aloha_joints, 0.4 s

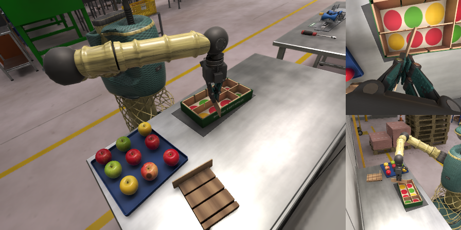R joints 127 47 63 106 114 85 -82, 706 -218 144, 1 0 -100, 71 70 0, 2. Torso joints 499. Camera 966 -766 599, -51 54 -67, 80 58 -14
[2.213, 0.812, 1.107, 1.846, 1.982, 1.488, -1.432, 0.02, 0.499]

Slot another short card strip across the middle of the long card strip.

[2.171, 0.725, 1.179, 1.899, 1.996, 1.466, -1.580, 0.00, 0.499]
